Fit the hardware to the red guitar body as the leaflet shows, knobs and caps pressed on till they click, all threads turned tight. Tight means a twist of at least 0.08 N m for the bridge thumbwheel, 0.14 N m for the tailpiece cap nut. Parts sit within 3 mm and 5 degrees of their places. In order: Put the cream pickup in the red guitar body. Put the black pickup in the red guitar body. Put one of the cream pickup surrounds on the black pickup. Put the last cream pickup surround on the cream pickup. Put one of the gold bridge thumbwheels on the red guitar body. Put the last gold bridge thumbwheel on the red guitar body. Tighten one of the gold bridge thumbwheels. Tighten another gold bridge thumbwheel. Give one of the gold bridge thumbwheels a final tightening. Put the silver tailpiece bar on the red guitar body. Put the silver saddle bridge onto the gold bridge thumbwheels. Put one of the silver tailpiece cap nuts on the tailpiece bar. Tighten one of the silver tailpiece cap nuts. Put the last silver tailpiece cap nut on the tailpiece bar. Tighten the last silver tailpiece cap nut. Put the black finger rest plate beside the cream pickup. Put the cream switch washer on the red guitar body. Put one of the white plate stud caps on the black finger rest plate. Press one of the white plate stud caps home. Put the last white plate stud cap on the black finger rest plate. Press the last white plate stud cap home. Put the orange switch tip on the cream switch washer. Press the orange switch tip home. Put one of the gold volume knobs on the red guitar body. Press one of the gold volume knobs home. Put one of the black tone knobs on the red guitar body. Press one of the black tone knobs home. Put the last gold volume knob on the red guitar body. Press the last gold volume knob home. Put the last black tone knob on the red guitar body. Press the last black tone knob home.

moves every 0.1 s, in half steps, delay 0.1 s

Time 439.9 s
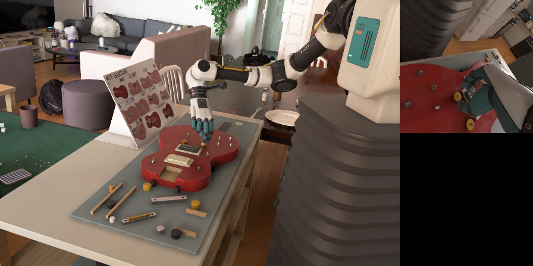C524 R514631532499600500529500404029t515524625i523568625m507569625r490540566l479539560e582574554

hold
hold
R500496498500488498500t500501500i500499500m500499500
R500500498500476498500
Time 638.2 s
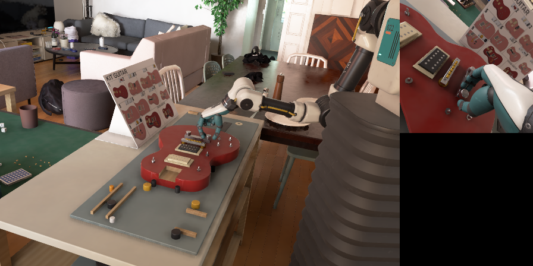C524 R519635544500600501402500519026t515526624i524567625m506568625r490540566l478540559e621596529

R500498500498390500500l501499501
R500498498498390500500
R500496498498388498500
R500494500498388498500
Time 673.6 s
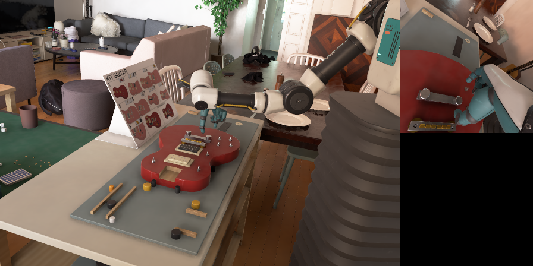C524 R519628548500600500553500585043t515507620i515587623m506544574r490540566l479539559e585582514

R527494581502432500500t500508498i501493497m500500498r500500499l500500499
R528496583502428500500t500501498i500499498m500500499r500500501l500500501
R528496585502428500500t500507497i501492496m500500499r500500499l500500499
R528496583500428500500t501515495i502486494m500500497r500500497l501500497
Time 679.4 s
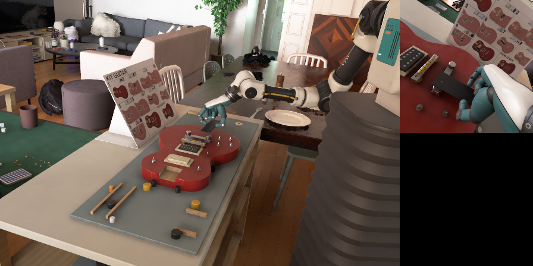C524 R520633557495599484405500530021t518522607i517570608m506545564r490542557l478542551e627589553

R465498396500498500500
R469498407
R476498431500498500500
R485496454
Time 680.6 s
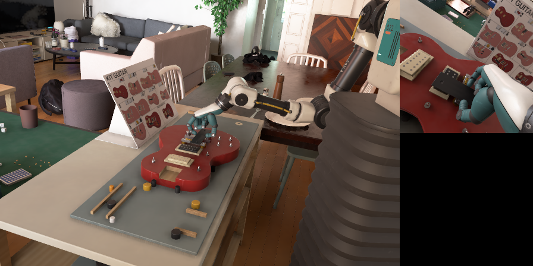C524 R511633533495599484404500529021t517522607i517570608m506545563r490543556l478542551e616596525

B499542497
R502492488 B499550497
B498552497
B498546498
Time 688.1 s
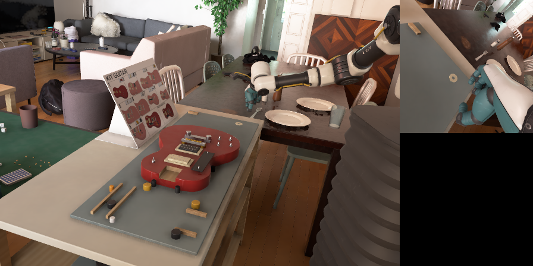C524 R562628606500600500502500600028t516517607i516577607m506543574r490540566l479539559e637562550

B511497493
B521495486
R492500499500500500500 B531492479
B539489474
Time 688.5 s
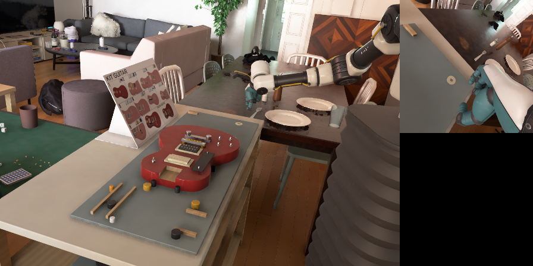C524 R562627609500600500505500600028t516517607i516577607m506543574r490540566l479539559e634563551

B544488471
B543488471
B539489473
B532491478
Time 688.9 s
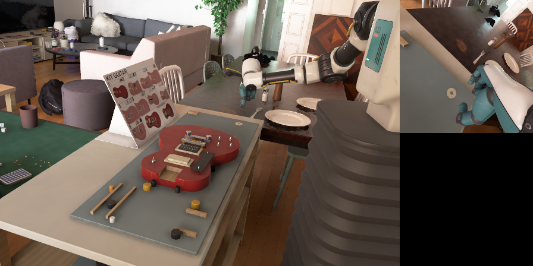C524 R557628620500600500513500599028t516517607i516577607m506543574r490540566l479539559e626563556

B523494484
B511497492
hold
hold
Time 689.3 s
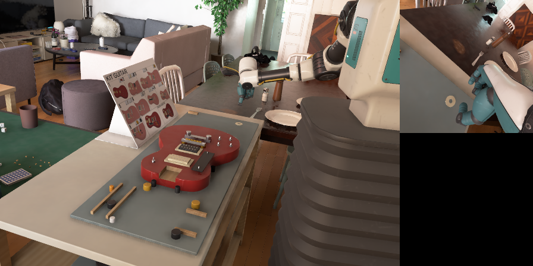C524 R556628626500600500517500598028t516517607i516577607m506543574r490540566l479539559e622562559

hold
hold
hold
R498510498
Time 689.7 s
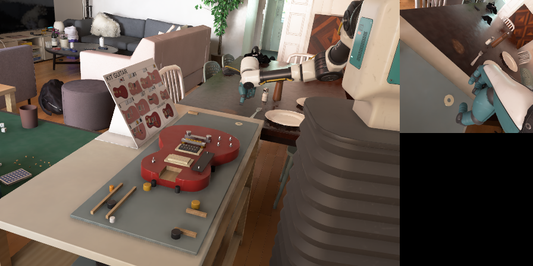C524 R557628625500600500517500599028t516517607i516577607m506543574r490540566l479539559e622563559

R500526498
R504548497
R504564497
R504578497
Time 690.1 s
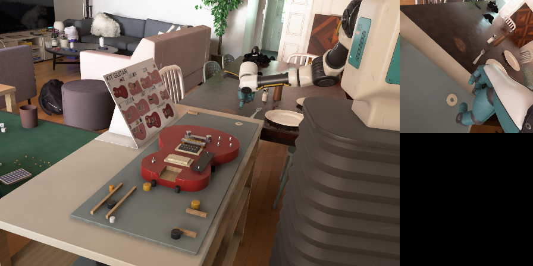C524 R557635625500600500517500598028t516517607i516577607m506543574r490540566l479539559e620567556

R502580498
R502570498
R500554498
R499534496
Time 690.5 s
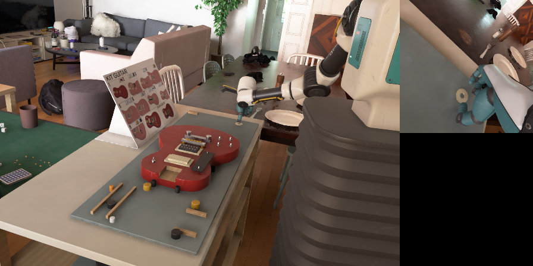C524 R558650625500600499517501599028t516517607i516577607m506543574r490540566l479539559e612576548

R501520496
hold
R502500498
hold
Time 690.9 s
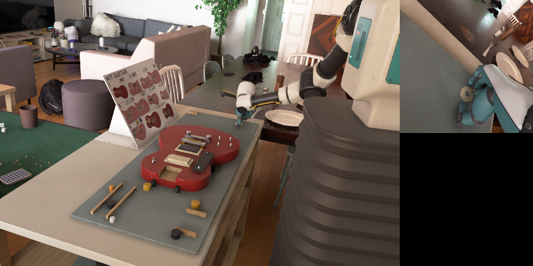C524 R557654625500600500517500599028t516517606i516577607m506543574r490540566l479539559e608578546

hold
Rt501505500i501495501
hold
hold
Rt500502500i500495500
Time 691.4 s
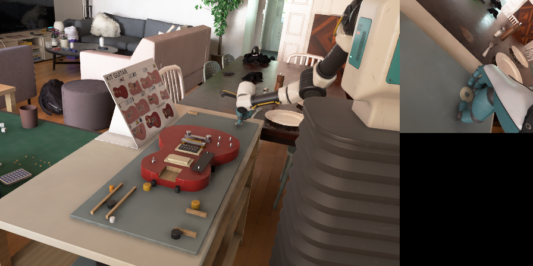C524 R558654626500600500517500599023t517521606i517574608m506543574r490540566l479539559e607578546

Ri500495500
Rt500501500i500495500
Rt501502500i501495500
Rt501503500i501495500
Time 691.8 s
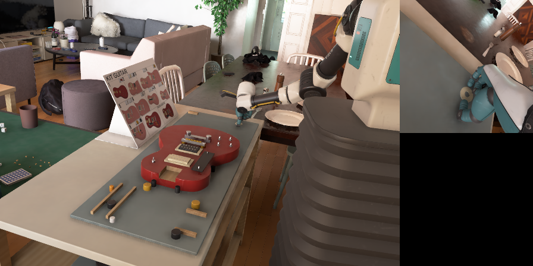C524 R557654626500600500517500599019t517523606i517570607m506543574r490540566l479539559e607578546

Rt501503500i501496501
Rt500503500i500496501
Rt500501499i500498499
Rt500504498i500496498m500500498r500500497l500500498
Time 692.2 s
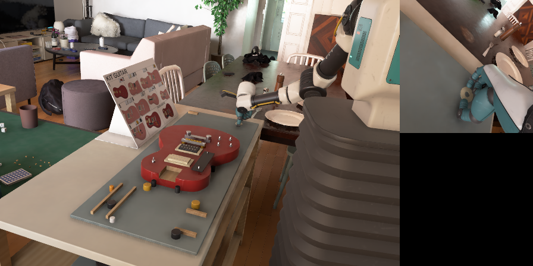C524 R557654625500600500517500599016t517524607i517567608m506543574r490540566l479539559e607578546

Rt500507497i501493497m500500497l501500497
Rm500500497r500500497
R502496498t500508497i501491497m500500497r500500497l501501497
R502486498m500500497r500500497
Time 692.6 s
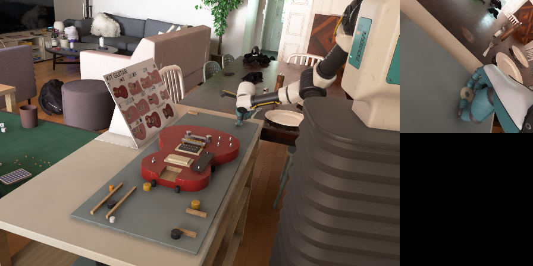C524 R557654625500600500517500599016t517525607i517567607m506544571r490540563l479539556e607578546

R500470498m500500497r500500497l500500498
R497440496500498500500m500500497r500500497l500500498
R494418487500494500500
R481408466500480500500m500500497r500501497l500501498
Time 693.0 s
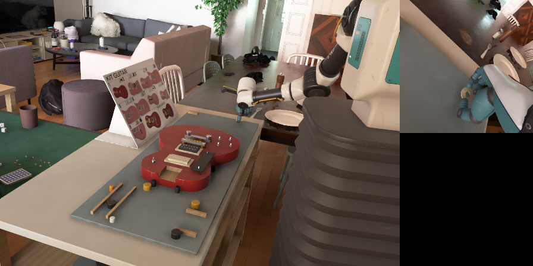C524 R557647625500600500516500599015t517525607i517567608m506544567r490540559l479540553e611576548

R466414442500466500500
R450438416500452498500
R440464401498444498500i502491496m500501498r500501499l500501499
R433486394498438498500
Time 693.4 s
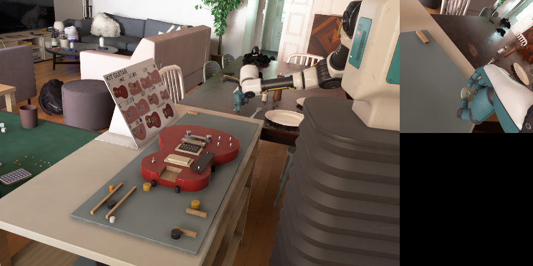C524 R550633613500600501492499600015t517525607i517567608m506544565r490541557l478541552e624568555

R430494393498436500500
R432498392498436500500r499501499
R435496394500438500500
R433498394500436500500
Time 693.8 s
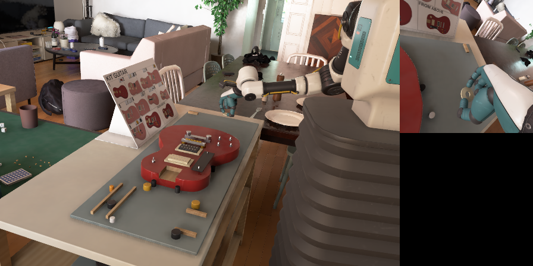C524 R537632593501600500451500587016t517525607i518567608m506545563r490542556l478542551e627572550

R433498394498436502500
R433498394498436500500
R433496394498436500500
R433496394500438500500
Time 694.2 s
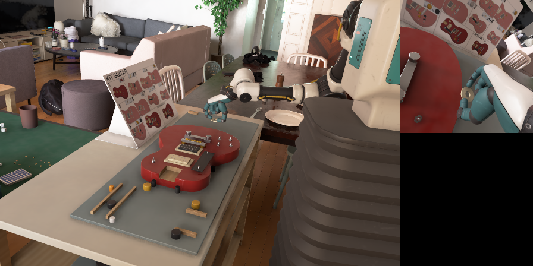C524 R523632572501600500419500558016t517525607i518567608m506545563r490542556l478542551e623581541

R435498396500438500500
R435498394500438500500
R433498394498436500500
R433498394498436500500
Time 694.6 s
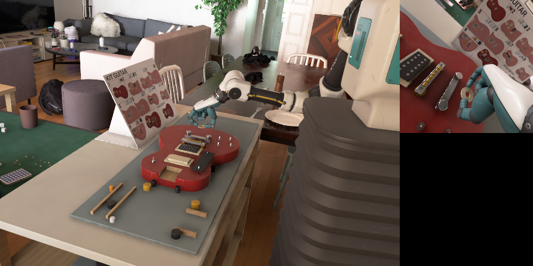C524 R510632552501600500402501520016t517525607i518567608m506545563r490542556l478542551e613589530

R435498396500436500500
R435496394500436502500
R437496396500438502500
R435496396498438500500
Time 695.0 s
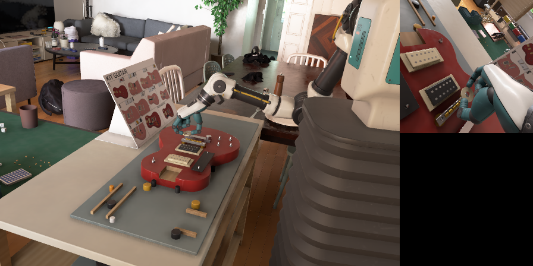C524 R496632531500600500403500476016t517525607i518567608m506545563r490542556l478542551e597593518

R435498394498436500500
R435496394500436500500
R437498396500438500500
R440502403500442500500
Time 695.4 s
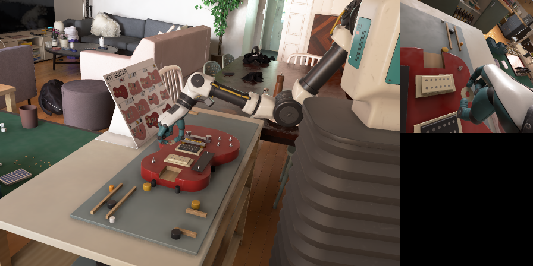C524 R483633511501600500422501438016t517525607i518567608m506545563r490542556l478542551e578589506

R450508416500450500500
R465514440500464502500
R483518464500480502500
R496512484500492502500
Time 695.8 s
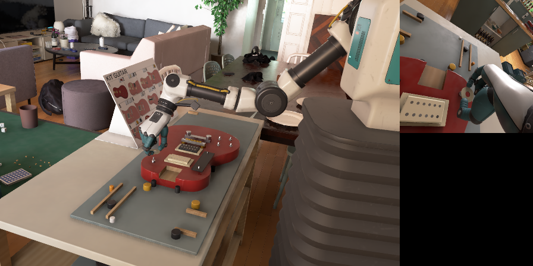C524 R474635496501600500444500417016t517525607i518567608m506545563r490542556l478542551e561580498

R499502494
R502496500500500500500
hold
R502498498
hold
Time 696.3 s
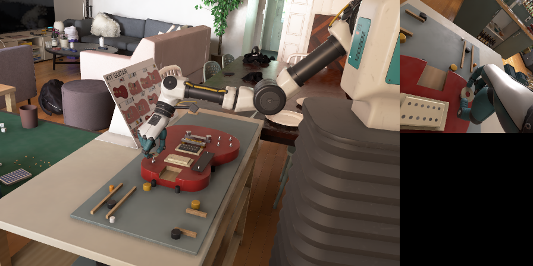C524 R473637495500600500446500416016t517525607i518567608m506545563r490542556l478542551e559578497

hold
hold
R504498497500500502500
R506504497
R504510497
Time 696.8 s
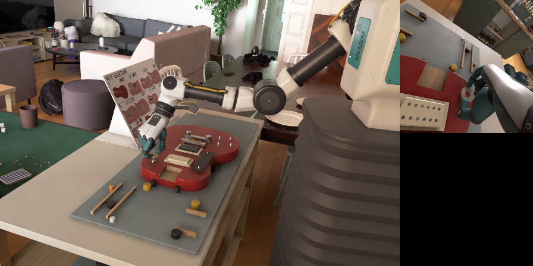C524 R473637495500600500446500416016t517525607i518567608m506545563r490542556l478542551e559578497

R502516498
R502520498
R502520500
R502516500
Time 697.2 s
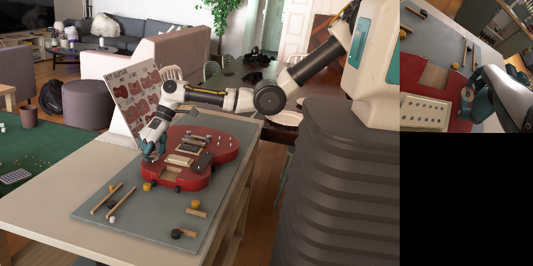C524 R473640495500600500446500416016t517525607i518567608m506545563r490542556l478542551e559578497

hold
R502500498
hold
hold
Rt500503499i500495498
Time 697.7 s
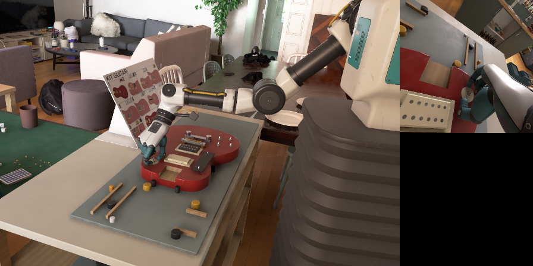C524 R473643495500600500446500416016t517525607i518567608m506545563r490542556l478542551e559578497

R502496498500498500500t499500500i500499500
R502494498t500498500i500502500
R502492498t500495500i500505500
R502488498t499494500i499507500m500499503r500499502l500499501
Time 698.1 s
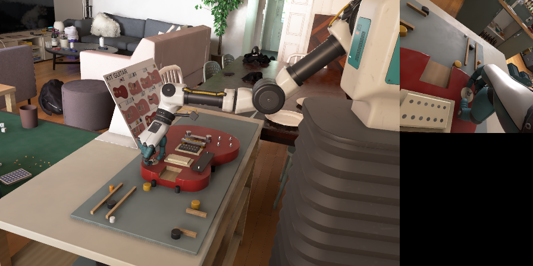C524 R473643495500600500447500415017t517524607i518568608m506545563r490542556l478542551e558578497

R502484498t499497500m500500506r501497503l500500503
R502476498m500500506r500499506l500499503
R502466498m500500506r500499504l501498505
R504454497m500499505r500500503l501498504
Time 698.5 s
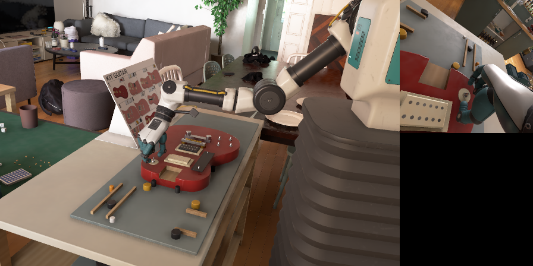C524 R473640495500600500447500415024t516520607i517574608m506544569r490540561l478541554e559578497

R502446498500502500500r500500502l500500503
R502450498m500500502r500500502l500500502
R502462498r500500502
R502478498r500500502l501500501
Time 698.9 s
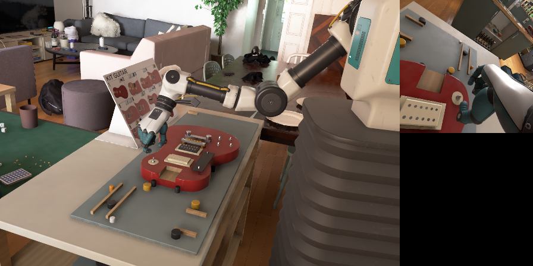C524 R474631495499600500446500416024t516520607i517574608m506543574r490540564l478539558e560579497

Rr500500502l501500501
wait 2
Rt501499501i500501502m500500501
Rt501495508i500507510m499501512
Rt502485515i502519516m498514535
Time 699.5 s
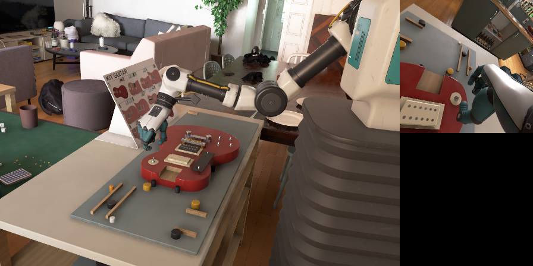C524 R473629495500600500446500416024t516520607i517575609m506544574r490540566l479539559e560579497

Rt500475515i504524513m499537546
Rt499476508i506520505m501557535
Ri505510500m502541516
Rt498493498i503504499m501526501
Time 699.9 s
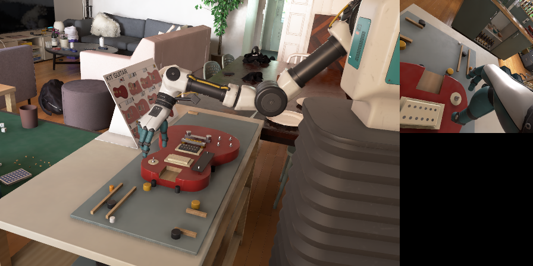C524 R473629495500600500446500416081t517495625i520602625m505579624r490540566l479539559e560579497

Rt499497499m500511499
hold
hold
R511490509500506500500t500508501i501496500m500495500
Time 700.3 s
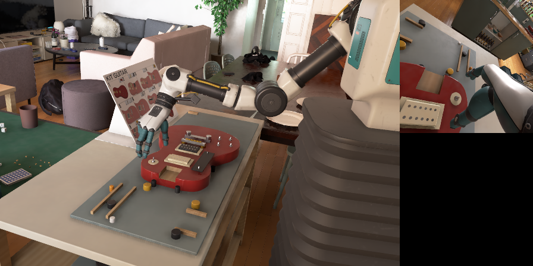C524 R473629495500600500446500416096t515488623i523604625m506606625r490540566l479539559e560579497

R521486523500516500500t500517501i501489500m500488500
R539486547500530500500m500488500
R554490567500542500500t500512500i500494499m500488500
R566494584500552500500t500514500i500491499m500488500
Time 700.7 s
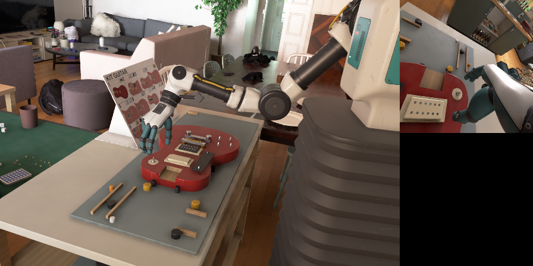C524 R477628500500600500438500422076t515503624i524592626m506596625r490540566l479539559e566583499

R573496591500556500500t500515500i500489500m500488500
R576496594500560498500t500513500i500489500m500488500
R576496594500562498500t500510500i500488500m500488500
R574498593502560500500t500508500i500488500m500488500
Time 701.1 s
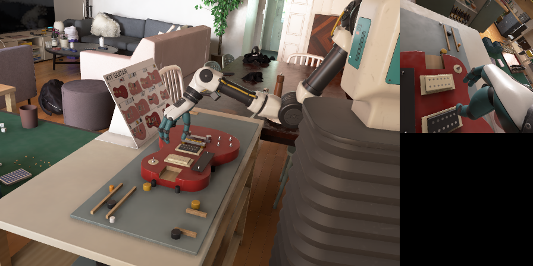C524 R491627517500600500413500450047t515519624i524581626m506580625r490540566l479539559e586592510

R576498594502560500500t500507500i500487500m500488500
R576496594500560500500t500501499i500498499m500498499
R576496594500562500500t500507498i499496499m500496498r500500498l500500498
R576498594500562500500t500499500i500498500m500499500r500500501l500499500
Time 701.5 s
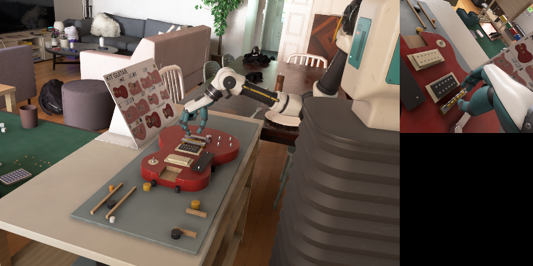C524 R506627536500600500401500489025t515527624i524568625m506567625r490540566l479539559e606592523

R574498595500560500500t500504500i500495500m500495500r500500499l500500499
R574498595500560500500t501508498i499494499m500495499r500500497l500500498
R574498595502560500500t500500501i500499500m500499500r500500501l500500501
R574502595502562500500t500501500i500499500m500499500r500500501l500500501
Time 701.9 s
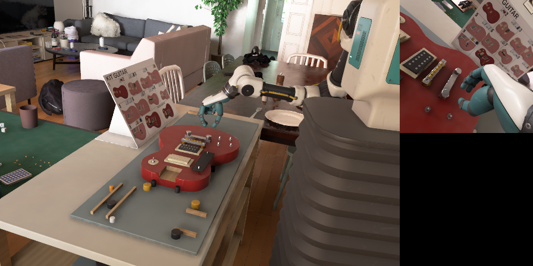C524 R521627555500600500405500530017t516532623i523563625m506563624r490540564l479539558e624583538

R571508591500560500500t499495502i501502501m500502502r500500502l500500502
R562524580500554500500m500502501
R550538566500544500500
R530546540500528498500i500501500
